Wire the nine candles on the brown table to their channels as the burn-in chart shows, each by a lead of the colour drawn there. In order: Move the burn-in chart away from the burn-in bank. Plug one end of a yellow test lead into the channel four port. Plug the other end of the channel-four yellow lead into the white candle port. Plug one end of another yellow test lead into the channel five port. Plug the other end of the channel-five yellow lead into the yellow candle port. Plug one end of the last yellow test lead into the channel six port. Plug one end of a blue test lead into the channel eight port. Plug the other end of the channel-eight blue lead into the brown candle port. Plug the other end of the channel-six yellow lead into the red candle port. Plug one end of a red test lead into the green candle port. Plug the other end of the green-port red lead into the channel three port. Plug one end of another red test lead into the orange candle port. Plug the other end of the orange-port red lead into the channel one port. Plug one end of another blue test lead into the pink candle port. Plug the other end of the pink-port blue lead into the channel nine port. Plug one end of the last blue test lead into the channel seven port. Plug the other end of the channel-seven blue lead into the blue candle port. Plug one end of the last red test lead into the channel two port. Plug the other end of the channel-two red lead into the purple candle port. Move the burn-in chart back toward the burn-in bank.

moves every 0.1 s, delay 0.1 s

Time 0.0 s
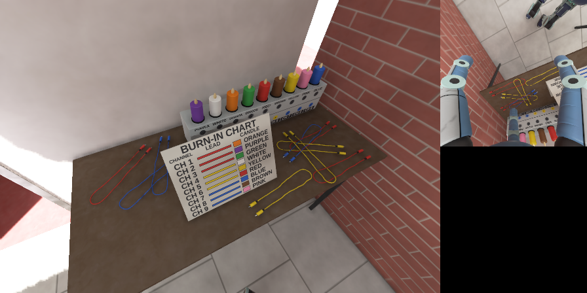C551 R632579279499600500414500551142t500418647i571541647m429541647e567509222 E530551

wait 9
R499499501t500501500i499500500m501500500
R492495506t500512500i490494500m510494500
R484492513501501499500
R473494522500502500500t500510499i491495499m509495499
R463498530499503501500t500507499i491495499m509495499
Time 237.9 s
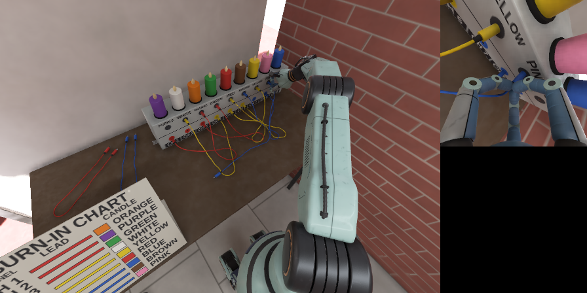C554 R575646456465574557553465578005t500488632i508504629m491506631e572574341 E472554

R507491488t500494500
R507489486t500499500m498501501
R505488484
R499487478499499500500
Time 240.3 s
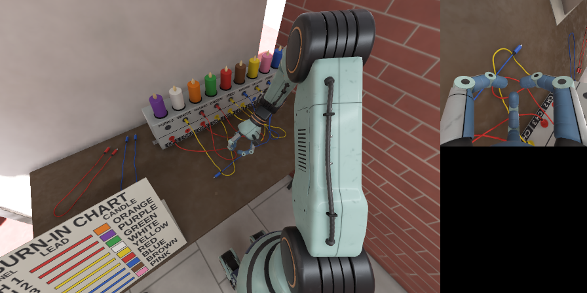C554 R518656353450580467419469549024t500480633i517510632m483510633e547535322 E472554

R485515481499492499500
R491510490
R497504497500499500500
hold
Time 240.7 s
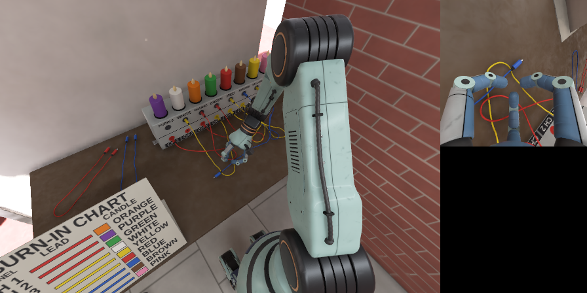C554 R512661345454580461414470541024t500480633i517510632m483510633e541537324 E472554

R500500500
hold
R500498500
R500494500501500500500
R501491501502500500500
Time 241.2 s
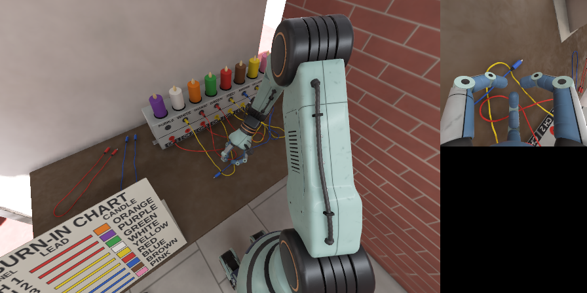C554 R512661345454580461414470540024t500480633i517510632m483510633e541537324 E472554

R501491503502499500500
R500497502501498500500
R497505499499497500500
R496509497
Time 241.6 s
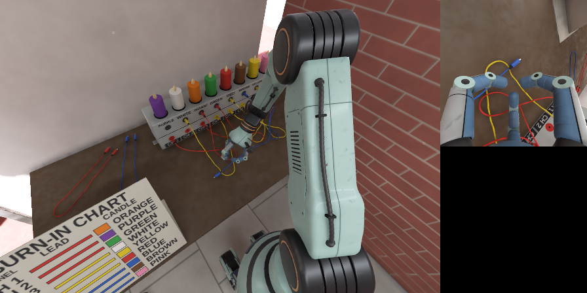C554 R512658346455581462413469538024t500480633i517510632m483510633e541535322 E472554

R496508498498499500500
R498505498499499500500
hold
hold
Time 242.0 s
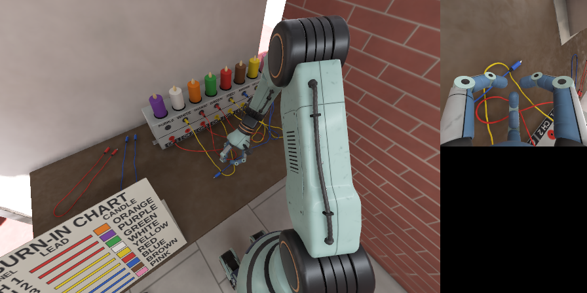C554 R511661345456580459412470537024t500480633i517510632m483510633e540538324 E472554

R499501500
R495508496
R491516492
R488522489
R487523489
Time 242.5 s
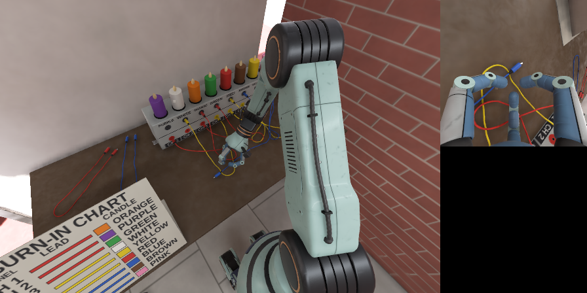C554 R509665343456580459412470537024t500480633i517510632m483510633e538539325 E472554

R488521490
R491517491
R493513493
R495509496
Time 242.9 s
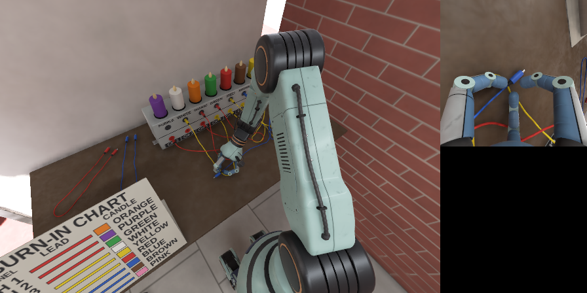C554 R504674339456580459412470537024t500480633i517510632m483510633e535545328 E472554

R497506497
hold
hold
Rm498499501
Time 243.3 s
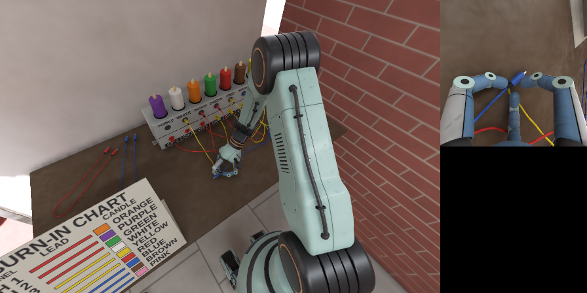C554 R503675338457581460411471536023t500480632i517510632m484511632e534545328 E472554

Rt500500502
hold
R498505496
R498505495m498499501
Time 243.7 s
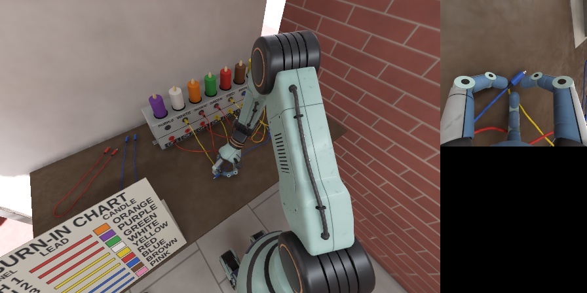C554 R503675338457581460411471536023t500480632i517510632m484511632e533545328 E472554

hold
Rt500498502m498498502
hold
hold
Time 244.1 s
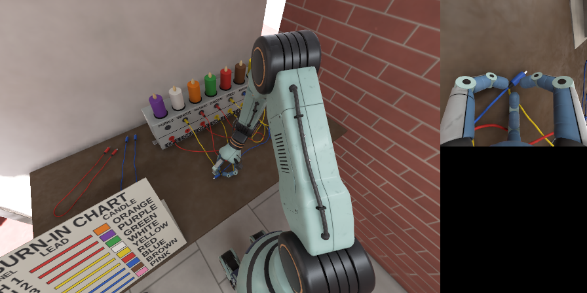C554 R503675338457581460411471536023t500482632i517510632m483511632e534545328 E472554

Rt500504501i496498500m503496501
R498505496m503497500
Rt500505500i496498500m504497500
Rt500504500i496497500m503497500
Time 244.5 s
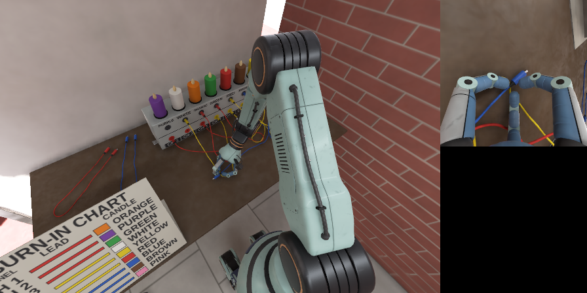C554 R503675337457581460411471536017t500484633i515509633m485510632e534545328 E472554

Rt500504500i496497500m503497500
Rt500504500i496497500m503496500
Rt500504500i495498500m503496500
Rt500504500i495498500m503496500
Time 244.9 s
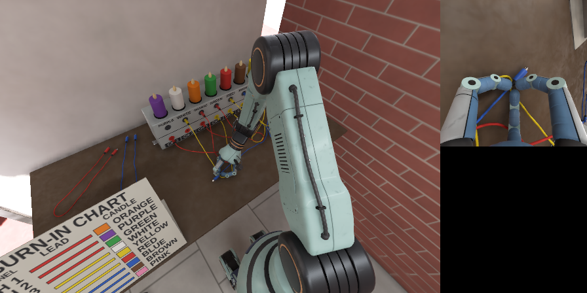C554 R503675337457581459412471536008t500488632i510505633m489508632e534545328 E472554

Rt500504500i495498500m503496500
Rt500500501i495497500m504496500
Rt500499500m504496500
Ri495497500m504496500
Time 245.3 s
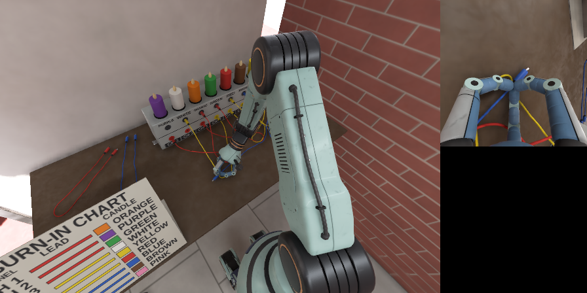C554 R503675337456580459412471537002t500491633i507504633m492506633e534545329 E472554

Ri495497499m501499499
hold
Ri494497499
Rt500504497i494497495m507496495
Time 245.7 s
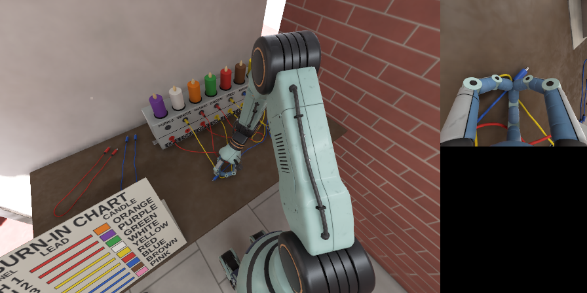C554 R503675337456580460412470537001t500490633i506503633m492505634e534545329 E472554

Rt500510493i486492488m515491488
Rt500516488i479488480m522487479
R499503500i480489480m521488479
R499500500t500512491i483491485m518490484
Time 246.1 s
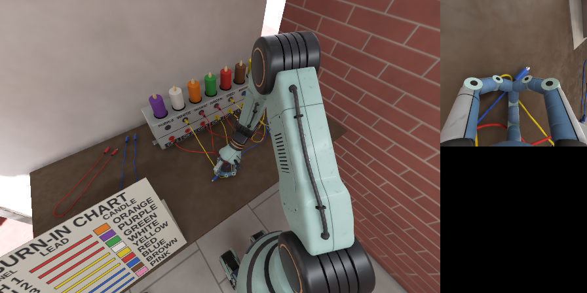C554 R503675337456580459412470537000t500491632i505502631m494503632e534545329 E472554

R499497500m517490485
R500492500
R500488500t500509494i486494489m514492489
R500484500i487494490m513493490
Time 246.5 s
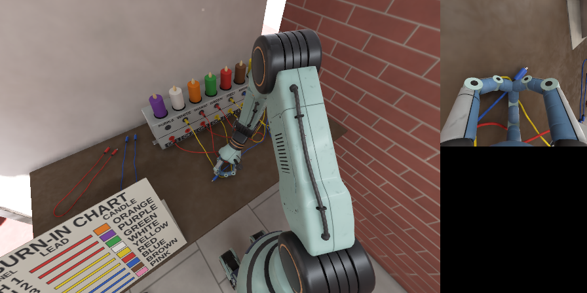C554 R503674337456580459412470537000t500492632i505501632m494503632e534544327 E472554

R500483500t500507495i489495492m511494491
R500483500
R500485500
R500491500m511494491
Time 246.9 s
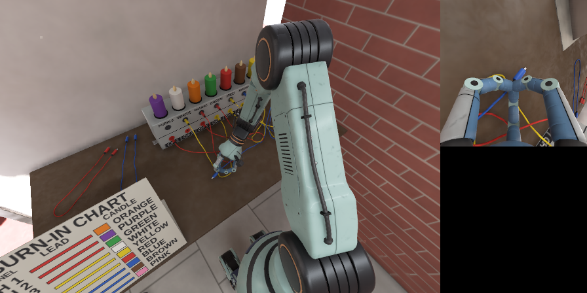C554 R503667337456580460412470537000t500491632i505501632m494503632e535539324 E472554

hold
hold
R500498500
R501488500
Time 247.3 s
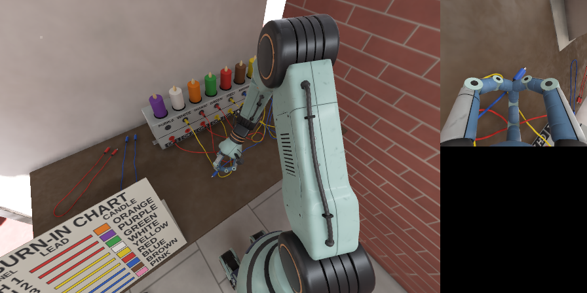C554 R503664337456580459412470537000t500491632i505501632m494503633e535537322 E472554

R502476501
R505463504500501500500
R509453508499504500500t500507495i490495492m511494492
R518449515499508500500t500504497i493497495m507496495
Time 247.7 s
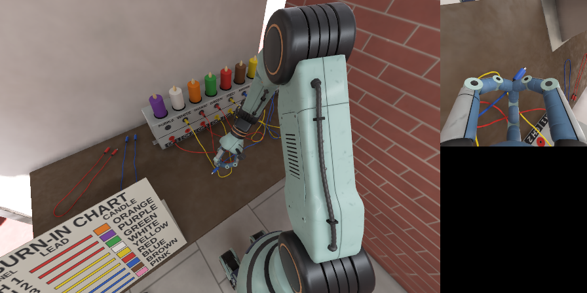C554 R504654338456580460412470537000t500491632i505501632m494503632e537531317 E472554

R526452523500512500500t500503498i495498497m505497496
R534461530500516501500i494498497m506497496
R540470535499520501500
R545480539499522500500
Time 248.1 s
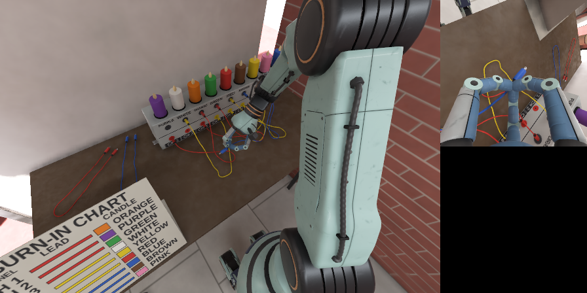C554 R514634347449580469420470552000t500491632i505502632m494503633e544521307 E472554

R546488540500523500500t500504497i493498496
R547494541500523500500t500505497i493497495m507496495
R547498541500523500500i492497494m508496494
R547503542500523500500t500506496i491496494m509496493
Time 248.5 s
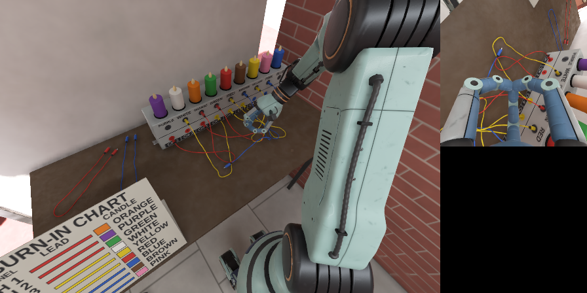C554 R531628363442580484439470573000t500491632i505502632m494503633e554523308 E472554

R546506541500523500500m510495493
R546509540501523499500t500505497i492497495m508496495
R545511541501523499500t500501499i497499498m503498498
R545514541501523500500
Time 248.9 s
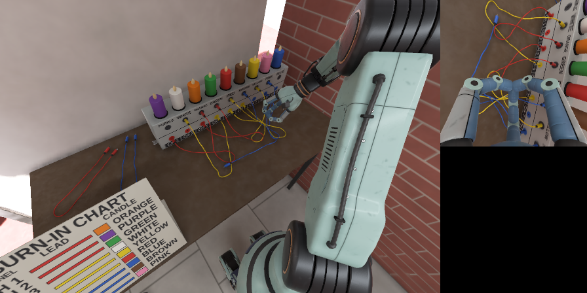C554 R554630383440580507471470591000t500491633i505502632m494503633e564529314 E472554

R545516541501523500500i497499498
R544518540501523499500
R543520540501523499500i497499498
R543522540501523500500m503499497
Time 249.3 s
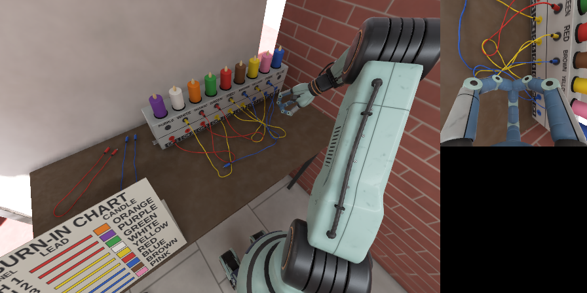C554 R574636401446580526502470596000t500490633i506502633m493503633e573538321 E472554

R543525539501522500500
R541528538501521499500
R539532537501521499500m503498498
R537537535501520499500i498499498
